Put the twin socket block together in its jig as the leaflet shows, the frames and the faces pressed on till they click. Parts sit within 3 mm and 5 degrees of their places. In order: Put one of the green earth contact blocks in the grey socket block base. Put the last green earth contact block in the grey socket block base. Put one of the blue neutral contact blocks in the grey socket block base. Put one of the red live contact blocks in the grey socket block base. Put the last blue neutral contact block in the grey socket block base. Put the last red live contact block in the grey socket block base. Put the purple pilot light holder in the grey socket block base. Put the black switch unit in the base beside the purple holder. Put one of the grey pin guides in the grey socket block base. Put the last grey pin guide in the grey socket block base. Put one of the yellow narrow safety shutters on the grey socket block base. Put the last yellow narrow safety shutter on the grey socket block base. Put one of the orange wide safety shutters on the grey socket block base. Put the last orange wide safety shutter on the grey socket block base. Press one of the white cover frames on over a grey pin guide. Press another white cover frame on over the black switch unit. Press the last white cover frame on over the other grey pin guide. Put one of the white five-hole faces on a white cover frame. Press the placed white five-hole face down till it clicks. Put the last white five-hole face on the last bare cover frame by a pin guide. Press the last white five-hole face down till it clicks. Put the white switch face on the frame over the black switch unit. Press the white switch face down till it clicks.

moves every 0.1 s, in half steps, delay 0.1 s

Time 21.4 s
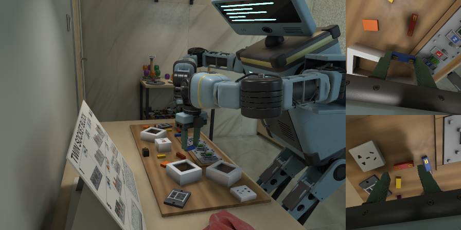C516 R509604566500600500525500403055e531528637 L517599482499600501582500557045e550535413

L589510527501550498500
L566520519501536498500
L537534511501520498500
L515536506
L504526502500502500500
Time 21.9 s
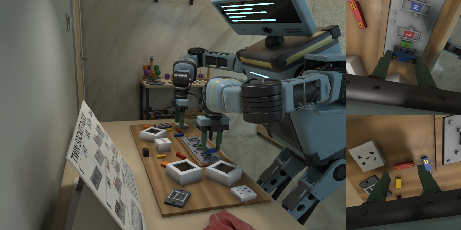C516 R509604566500600500525500403055e531528637 L535604488500600501597500525045e551538413

L500514500
L500506500
hold
hold
L499504502494498498500
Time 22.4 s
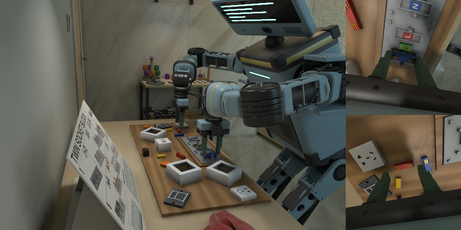C516 R509604566500600500525500403055e531528637 L535607488500600501597500525045e551540413

L498508504490498498500
L498508504
L500508500
L500510500
L500512500
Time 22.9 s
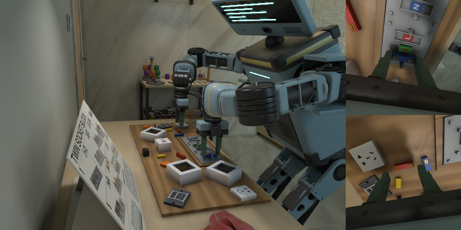C516 R509604566500600500525500403055e531528637 L535609488501600496597500526045e549540416

L500514500
L500518500
hold
L499508502
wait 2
L501508498
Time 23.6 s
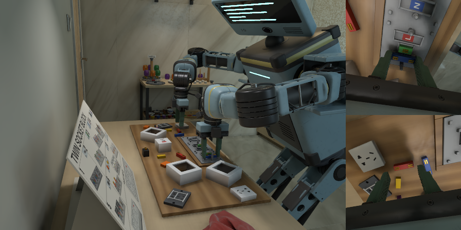C516 R510604566500600500525500403055e531528637 L535610488501600496597500526045e549541416

L500508496
hold
hold
L500500500500500500500
hold
hold
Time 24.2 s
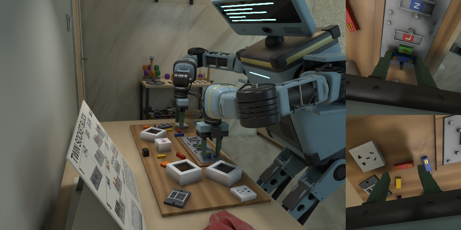C516 R509604566500600500525500403055e531528637 L535610488501600497597500526045e549542415

hold
L498500499500500500510
hold
L500500500
hold
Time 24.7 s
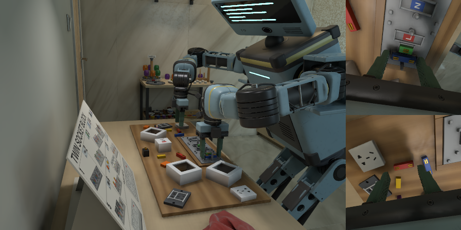C516 R509604566500600500525500403055e531528637 L535610488501600497597500526055e549542415

hold
R500510500 L501494498
R501520498501500498500 L502486496
R501530498 L499470493498506499500
R498534499498502499500 L496454485500514500500
R500528500 L487456469502530501500
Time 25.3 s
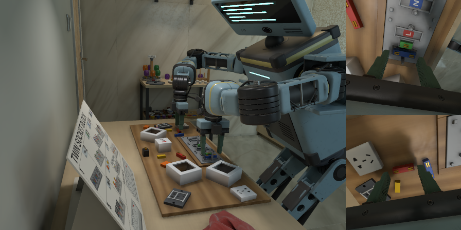C516 R509609565501600500525500403055e530530636 L535605487501600497597500522055e550540415

R500518500500500500486 L483470449503548499500
R500510500 L480480439501560498500
L478486440500564500503e537482459
R500502500500500500493 L479488443503566499500e538484462
R500500500 L480488444503566499500e539490464
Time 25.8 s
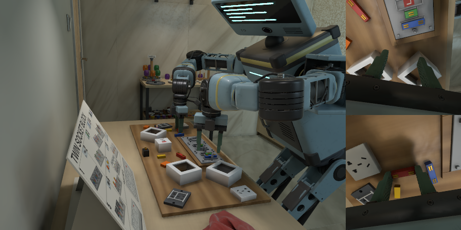C516 R509612565502600500525500403045e530532636 L530598472499600498596500473058e558534404

R500490500 L481490442503562499500e541492465
R501476498 L480492444503558499500
R505458489500514500500 L483496449500548500500
R510444476500532500500 L485500459500536500500
R519450451500550500500e480474465 L490504472500524500500
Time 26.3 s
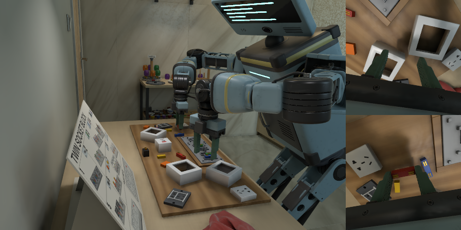C516 R510605564501600500517500401045e530530636 L524596457499600500570501428058e569532395

R527468431500564500500e469478450 L494508482500516500500
R530484426500570500500e466486438 L496506490
R531494426500572500500
R529496427500572500500
R530502430500572500500
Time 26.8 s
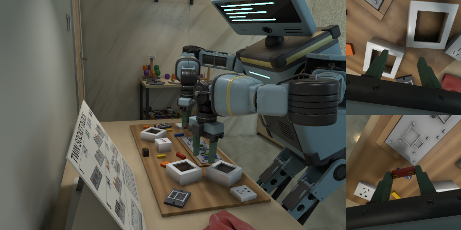C516 R518599545501600501456501410045e522525622 L523597454499600501562501422058e571532394

R530500430500572500500
R531500426499572502500
R533504423497570501500e483502419
R531510422498566499500e486502420
R523522440500548500500
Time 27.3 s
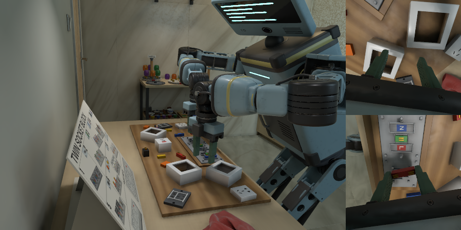C516 R526600525501600501410501457045e516526602 L523597454500600500562501422058e571533394

R515534465500528500500 L500500500
R507536488
R501526498498504499500
R500512500
R500504500
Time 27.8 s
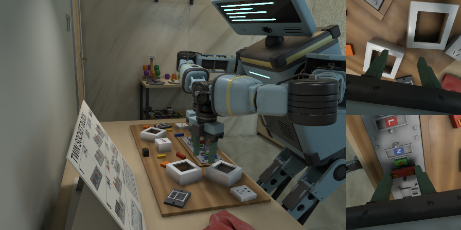C516 R529607519502600500403502475045e514531591 L523597454499600501562501422058e571532394

hold
hold
R499504502
R500508504499498502500
R500508504
R499508502
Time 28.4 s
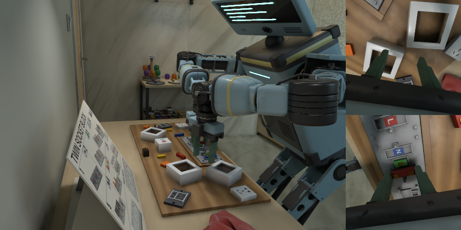C516 R529608519501600500403501474045e514532592 L523597454499600501562501422058e571532394

R500510500
R500512500
hold
hold
R500500500
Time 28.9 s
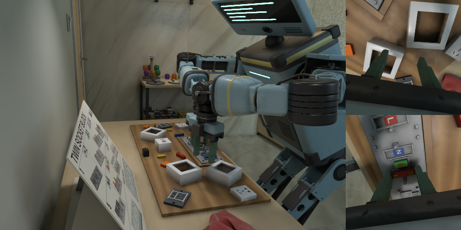C516 R529610519501600500403501474045e514533592 L523597454499600501562501422058e571532394

hold
hold
hold
R500500500500500500510
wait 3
R500496500
R500488500
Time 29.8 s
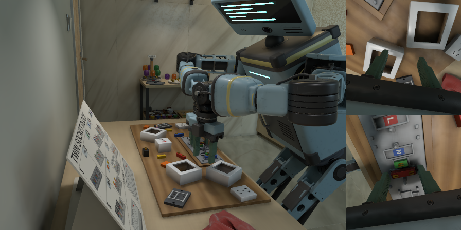C516 R529610519501600500403501474055e514533592 L523597454499600501562501422058e571532394

R497476503
R493464510
R485460526500496500500
R469472552500492500500
R459486571500488500500
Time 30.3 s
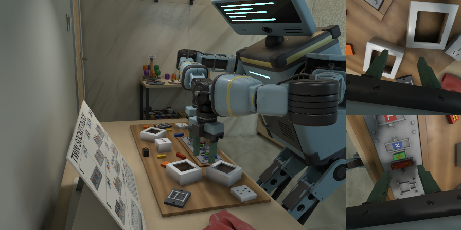C516 R527602522501600500404501473055e515529596 L523597454499600501562501422058e571532394

R454496583501486498500
R451500584503486499503e522492577
R453502580502486501500e525492574
R460504568500488500500
R470510555500492500500
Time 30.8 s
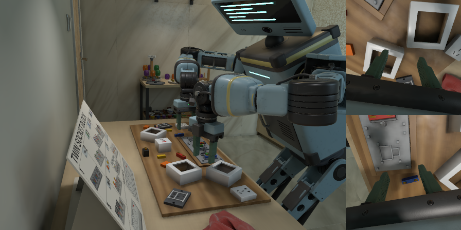C516 R515601543501600500408501461058e520527618 L523597454499600501562501422058e571532394

R477512538500496500500
R487512521502498501500
R494512508502498501500
hold
hold
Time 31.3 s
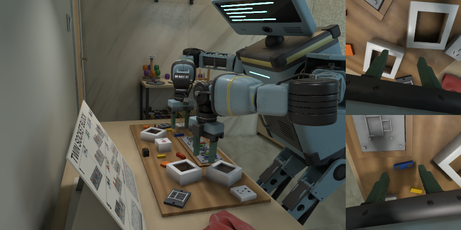C516 R510604552501600500410501457058e523529625 L523597454499600501562501422058e571532394

hold
R500510500
R500522500
R500532500
R500534500498500499500
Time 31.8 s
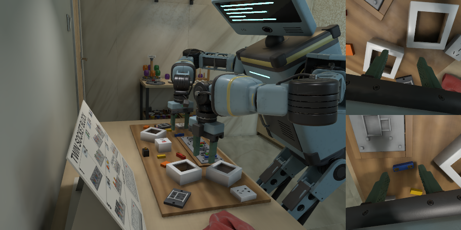C516 R509606552501600500410501457058e523530625 L523597454499600501562501422058e571532394

R500528500
R499518502
R500508500
hold
hold
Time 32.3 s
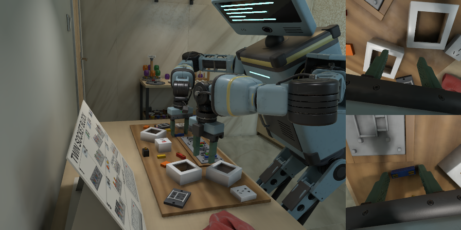C516 R510613552501600500410501457058e523534624 L523597454499600501562501422058e571532394

R500500500500500500483
hold
hold
R500500500500500500493
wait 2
R500498500
R500486500
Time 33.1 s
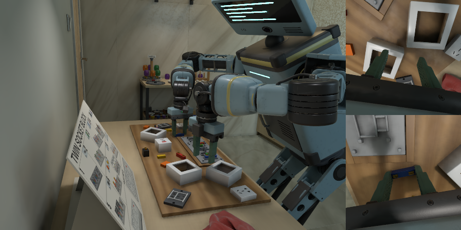C516 R510613552501600500410501457045e523534624 L523597454499600501562501422058e571532394

R501472498e500480500
R505456489500502500500e498472495
R512446477500504500500e495470487
R526452450500508500500
R539468423500510500500
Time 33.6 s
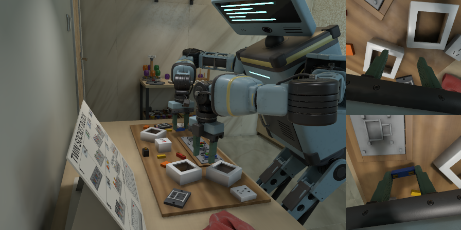C516 R511603550501600499409501458045e523528623 L523597454499600501562501422058e571532394

R545484410502510501500
R546494407500512500500
R548500407500514500500e479496406
R547502409500512500500
R545506415498510499500
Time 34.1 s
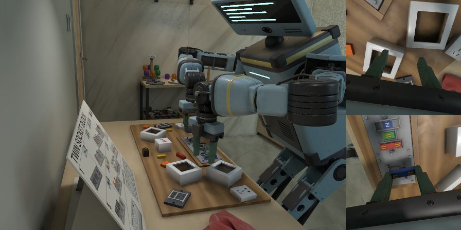C516 R523599526501600501405501468045e516526601 L523597454499600500562501422058e571532394

R539514423498508499500
R524526449
R512536477500502500500
R505532493
R501520498
